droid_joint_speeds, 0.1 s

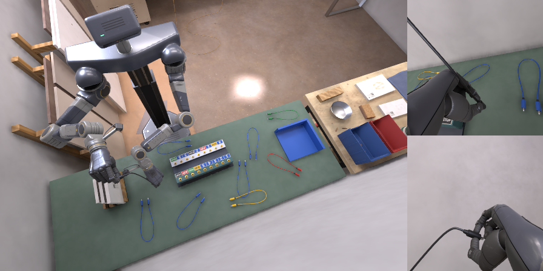R joints 46 90 -56 103 29 -54 56, 653 -144 1438, 81 17 -56, 56 5 83, 1, tips 16 35 106, 20 56 106, 6 45 63, -10 43 56, -22 42 51. L joints -13 67 -67 58 14 -83 97, 635 -106 1034, 19 -18 -96, -89 -45 -9, 0, tips 15 -38 124, 17 -56 125, 6 -44 64, -10 -41 57, -22 -41 52. Torso joints 693. Base. Camera 826 109 2131, -32 13 -94, 35 94 1

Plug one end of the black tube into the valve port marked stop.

[-0.65, 0.11, -0.15, 0.00, -0.47, -0.52, 0.37, 1.00, 0.000, 0.000, 0.000, 0.000, 0.000, 0.000, 0.000, 0.000, 0.000, 0.000, 0.000, 0.000, 0.000, 0.000, 0.000, 0.85, -0.21, -0.01, 0.87, 0.07, -0.21, -0.34, 1.00, 0.000, 0.000, 0.000, 0.000, 0.000, 0.000, 0.000, 0.000, 0.000, 0.000, 0.000, 0.000, 0.000, 0.000, 0.000, -0.012, 0.000, 0.000, 0.00]
